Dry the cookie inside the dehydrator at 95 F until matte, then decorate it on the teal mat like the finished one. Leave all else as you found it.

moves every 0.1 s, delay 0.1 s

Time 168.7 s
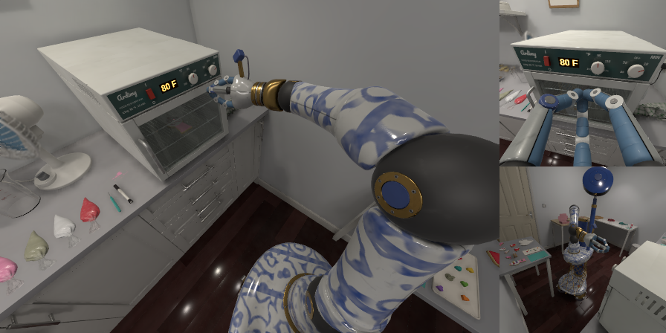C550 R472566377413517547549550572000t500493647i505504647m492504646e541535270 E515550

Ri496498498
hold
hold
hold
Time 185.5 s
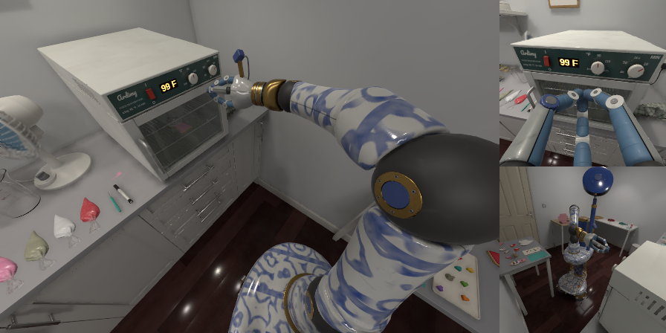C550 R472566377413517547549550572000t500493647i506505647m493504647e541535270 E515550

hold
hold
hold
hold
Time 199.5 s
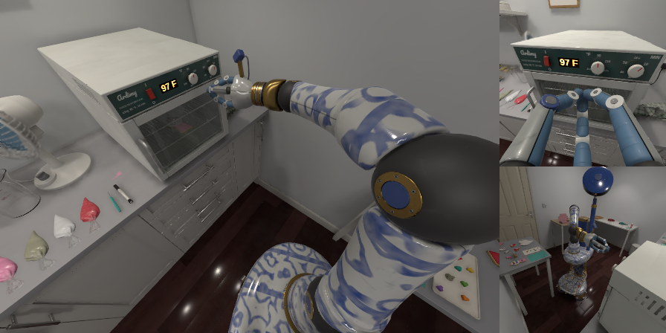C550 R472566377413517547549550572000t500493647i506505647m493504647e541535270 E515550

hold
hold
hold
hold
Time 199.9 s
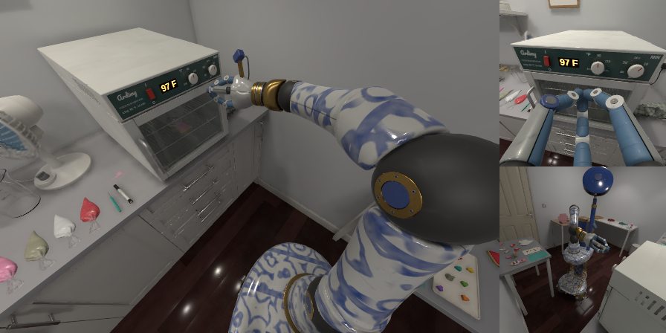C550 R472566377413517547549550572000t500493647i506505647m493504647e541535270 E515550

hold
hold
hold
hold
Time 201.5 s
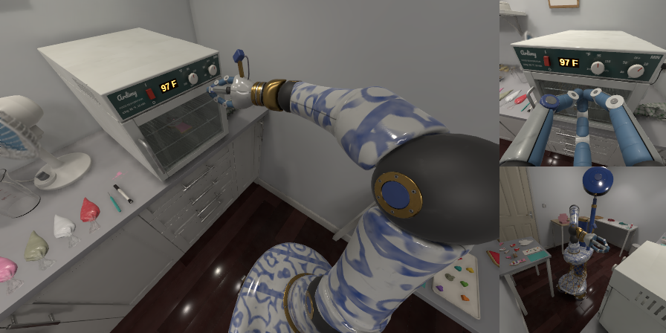C550 R472566377413517547549550572000t500493647i506505647m493504647e541535270 E515550

hold
hold
hold
hold
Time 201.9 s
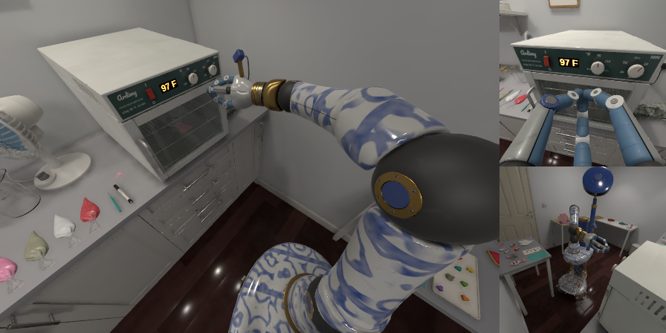C550 R472566377413517547549550572000t500493647i506505647m493504647e541535270 E515550

hold
hold
hold
hold
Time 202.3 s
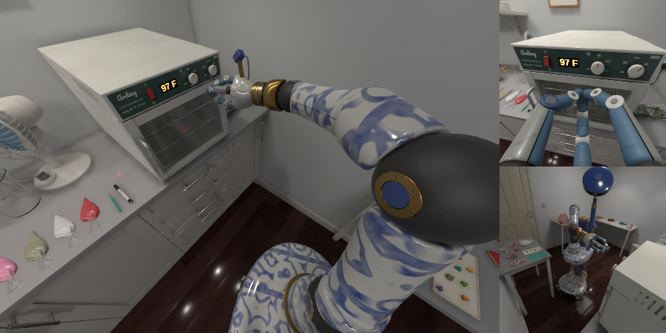C550 R472566377413517547549550572000t500493647i506505647m493504647e541535270 E515550

hold
hold
hold
hold
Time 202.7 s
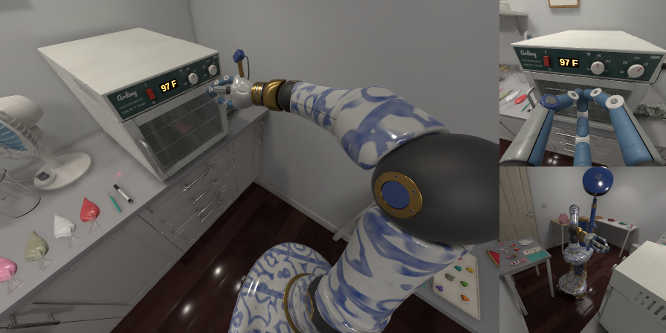C550 R472566377413517547549550572000t500493647i506505647m493504647e541535270 E515550

hold
hold
hold
Rm505498498
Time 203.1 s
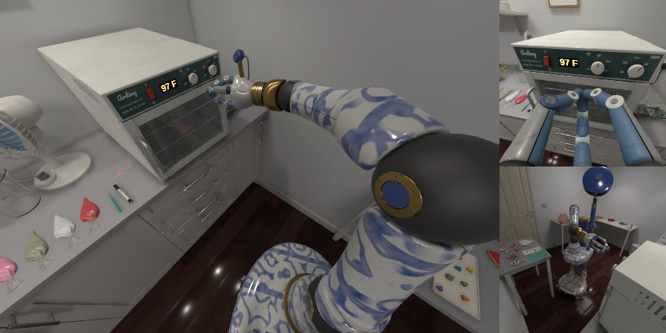C550 R472566377413517547549550572000t500493647i506505647m493504647e541535270 E515550

hold
hold
Rm505497497
hold
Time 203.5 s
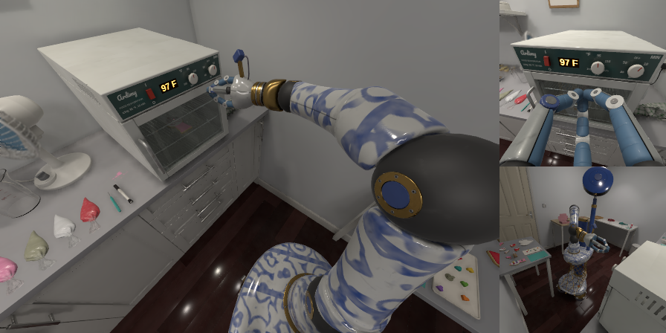C550 R472566377413517547549550572000t500493647i506505647m493504647e541535270 E515550

hold
hold
hold
hold
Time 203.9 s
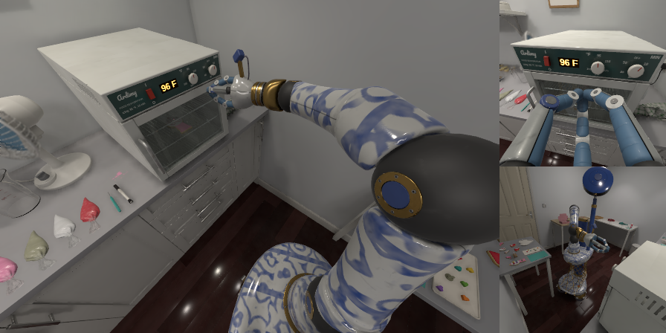C550 R472566377413517547549550572000t500493647i506505647m493504647e541535270 E515550

hold
hold
hold
hold
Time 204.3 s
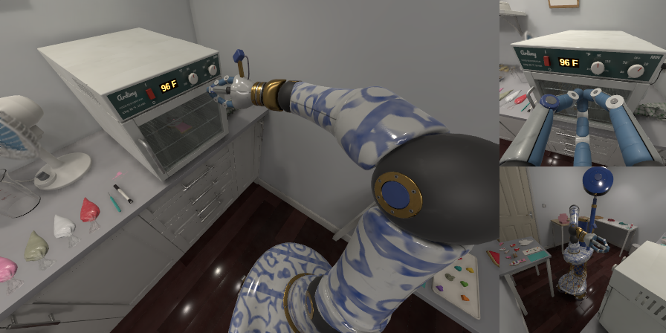C550 R472566377413517547549550572000t500493647i506505647m493504647e541535270 E515550

hold
hold
hold
hold
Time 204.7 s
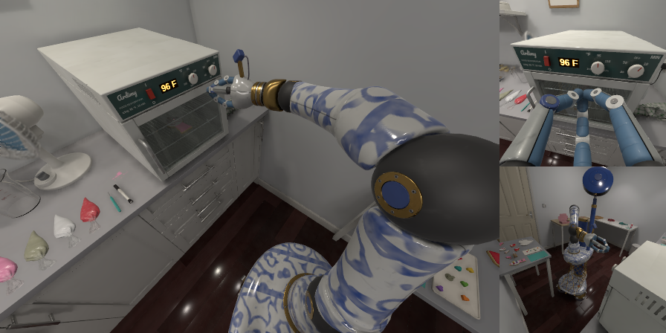C550 R472566377413517547549550572000t500493647i506505647m493504647e542535270 E515550

hold
hold
hold
hold
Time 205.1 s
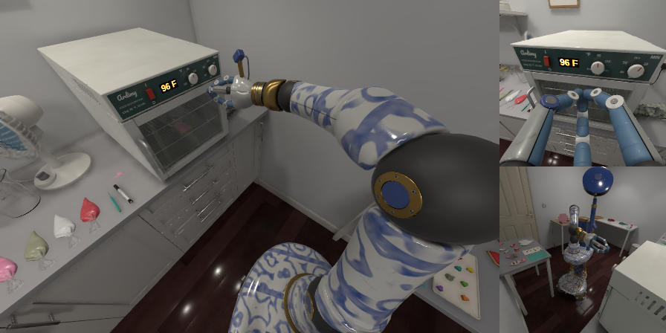C550 R472566377413517547549550572000t500493647i506505647m493504647e541535270 E515550

hold
hold
Rt500505498
hold
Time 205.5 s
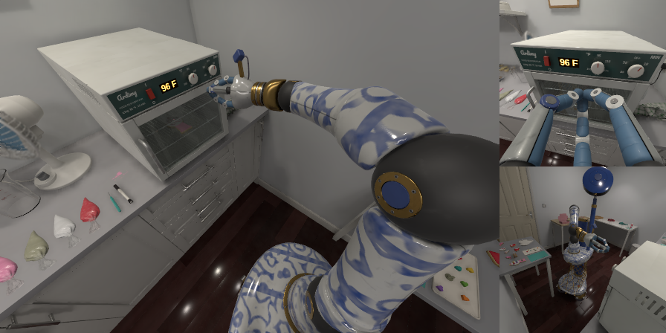C550 R472566377413517547549550572000t500493647i506505647m493504647e542535270 E515550

hold
hold
hold
hold
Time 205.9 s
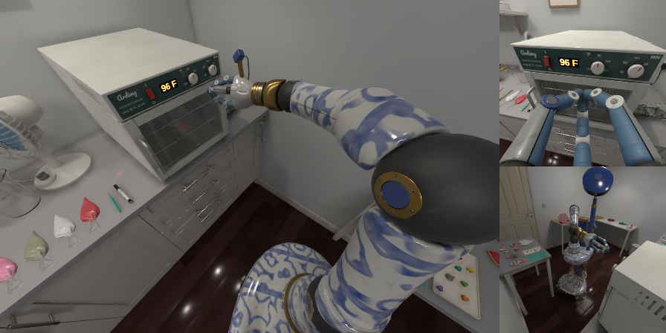C550 R472566377413517547549550572000t500494647i506505647m493504647e541535270 E515550

hold
hold
hold
hold
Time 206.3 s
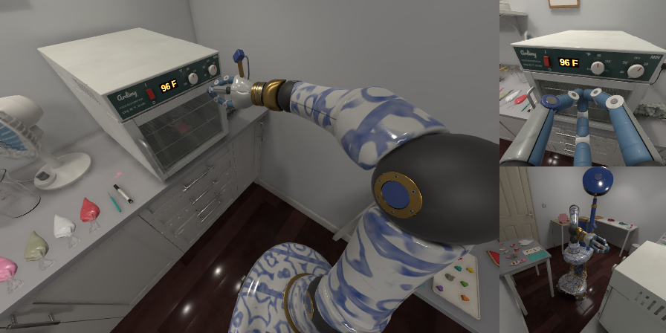C550 R472566377413517547549550572000t500494647i506505647m493504647e541535270 E515550

hold
hold
hold
hold
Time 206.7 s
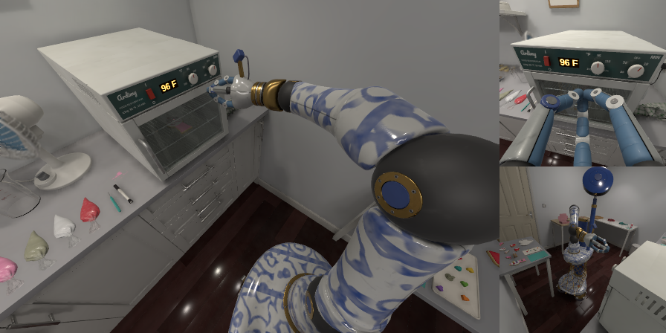C550 R472566377413517547549550572000t500494647i506505647m493504647e541535270 E515550

hold
hold
hold
hold
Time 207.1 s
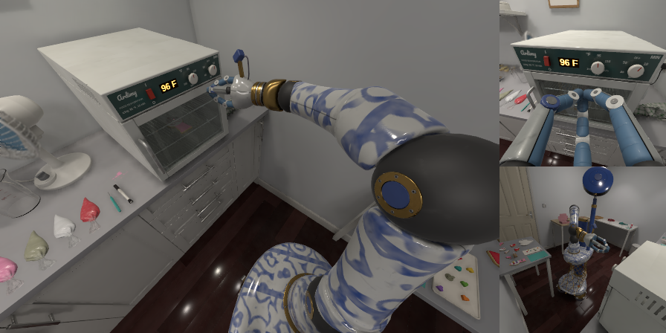C550 R472566377413517547549550572000t500494647i506505647m493504647e541535270 E515550

hold
hold
hold
hold
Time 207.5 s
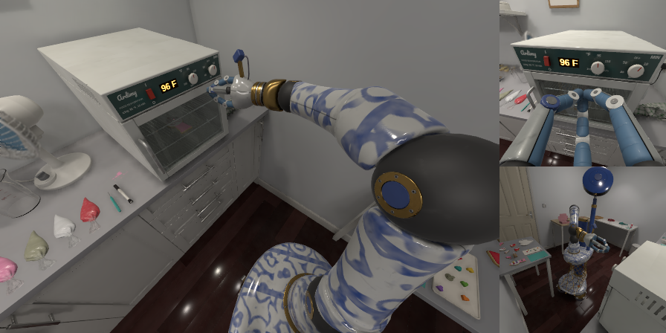C550 R472566377413517547549550572000t500494647i506505647m493504647e541535270 E515550

hold
hold
hold
hold
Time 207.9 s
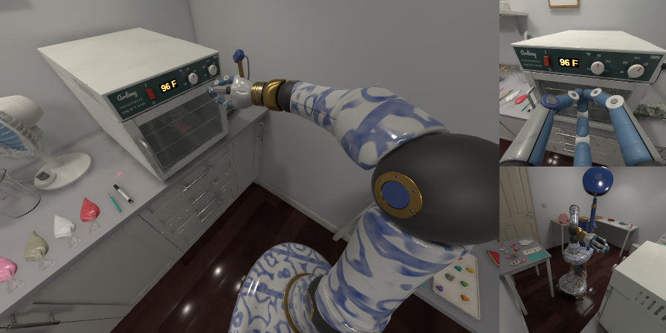C550 R472566377413517547549550572000t500494647i506505647m493504647e541535270 E515550

Rm504498497
hold
Rt500504498
hold
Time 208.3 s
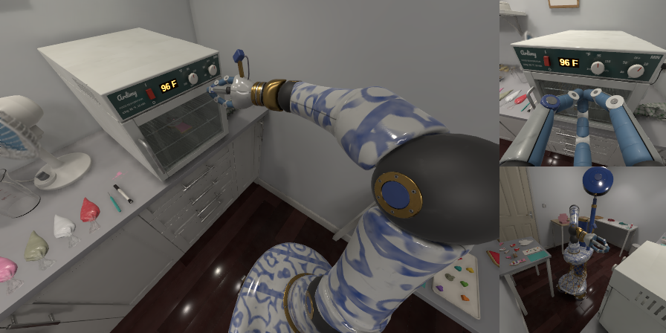C550 R472566377413517547549550572000t500494647i505505647m492505646e541535270 E515550

Rm505497498
hold
hold
hold
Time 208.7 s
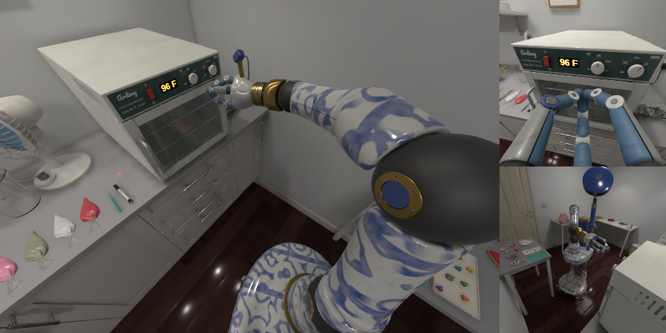C550 R472566377413517547549550572000t500494647i505505647m492505647e541535270 E515550

hold
hold
hold
Ri496498498
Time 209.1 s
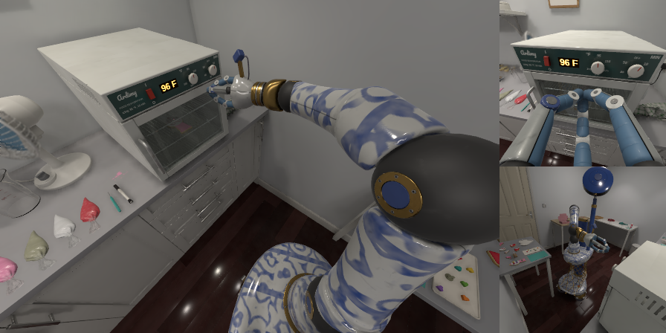C550 R472566377413517547549550572000t500494647i505505647m492505647e541535270 E515550

hold
hold
hold
hold
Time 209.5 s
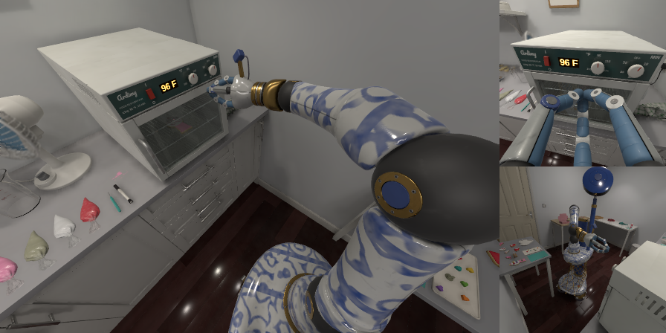C550 R472566377413517547549550572000t500494647i505506647m492505647e541535270 E515550

hold
hold
hold
hold
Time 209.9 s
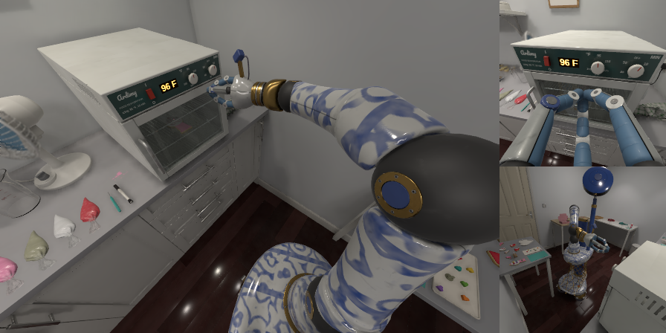C550 R472566377413517547549550572000t500494647i505506647m492505647e541535270 E515550

hold
hold
hold
hold
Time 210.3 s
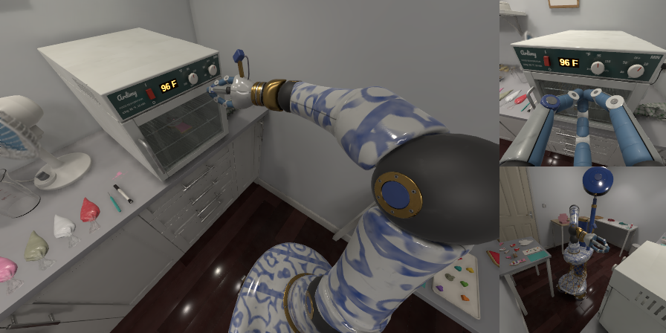C550 R472566377413517547549550572000t500494647i505506647m492505647e541535270 E515550

hold
hold
hold
hold
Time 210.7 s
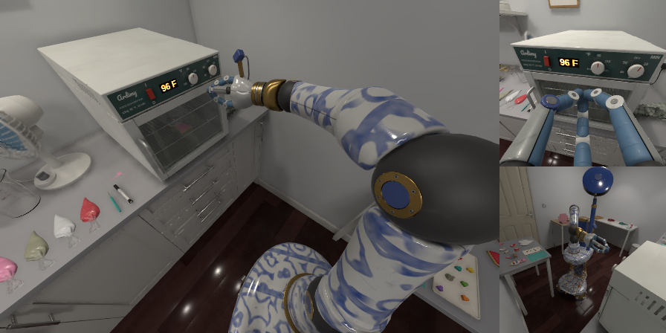C550 R472566377413517547549550572000t500494647i505506647m492505647e541535270 E515550

hold
hold
hold
hold
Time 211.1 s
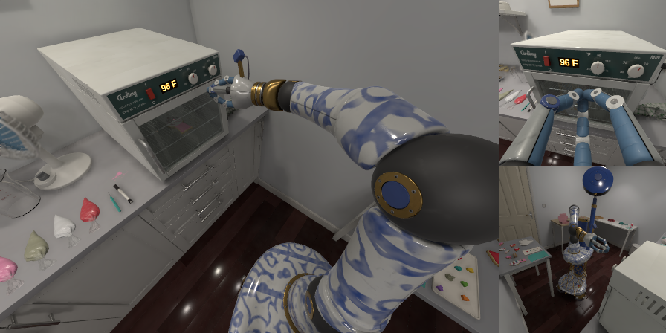C550 R472566377413517547549550572000t500494647i505506647m492505647e541535270 E515550

hold
hold
hold
hold
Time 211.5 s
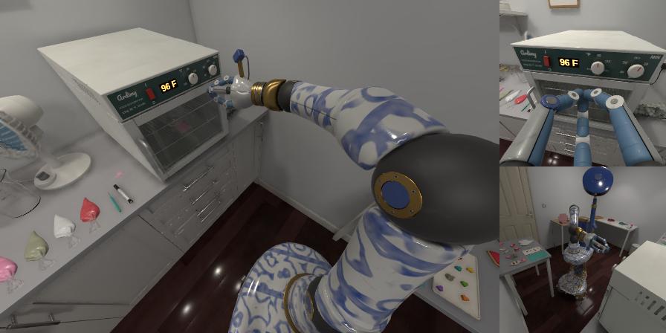C550 R472566377413517547549550572000t500494647i505506647m492505647e541535270 E515550

hold
hold
hold
hold
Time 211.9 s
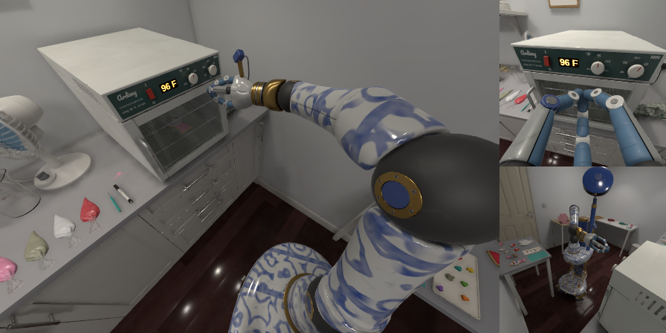C550 R472566377413517547549550572000t500494647i505506647m492505647e541535270 E515550

hold
hold
hold
hold
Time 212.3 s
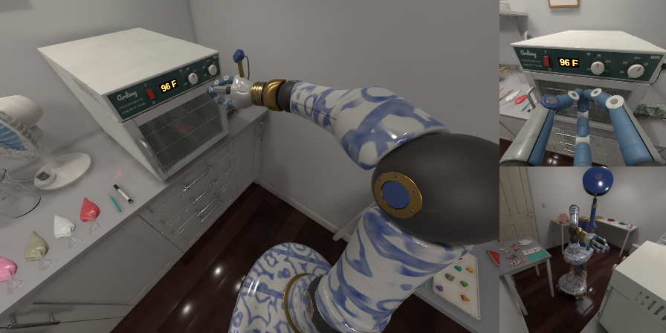C550 R472566377413517547549550572000t500494647i505506647m492505647e541535270 E515550

hold
hold
hold
hold
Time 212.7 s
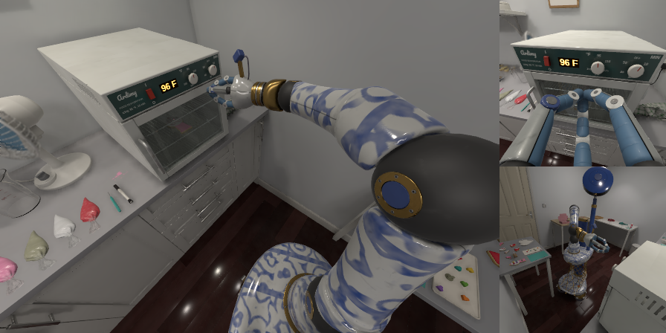C550 R472566377413517547549550572000t500494647i505506647m492505647e541535270 E515550

hold
hold
hold
hold
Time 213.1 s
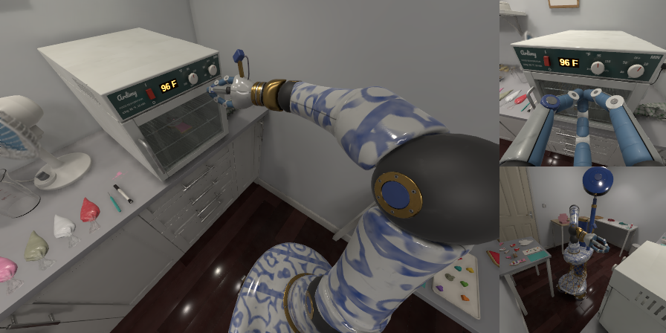C550 R472566377413517547549550572000t500494647i505506647m492505647e541535270 E515550

hold
hold
hold
hold
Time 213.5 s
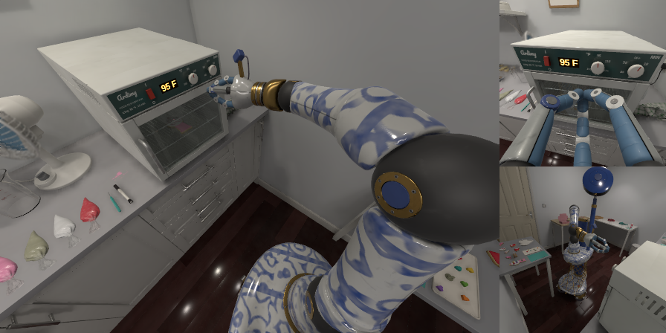C550 R472566377413517547549550572000t500494647i505506647m492505647e541535270 E515550

hold
hold
hold
hold
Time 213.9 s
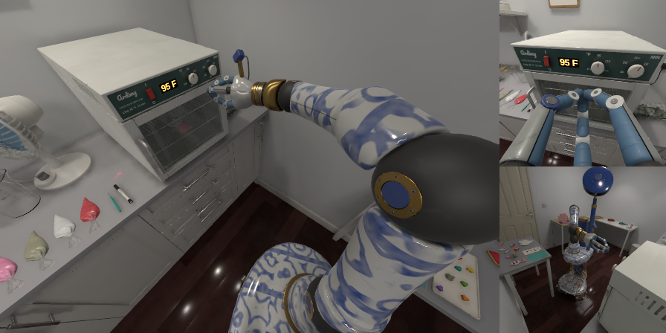C550 R472566377413517547549550572000t500494647i505506647m492505647e541535270 E515550

hold
hold
hold
hold
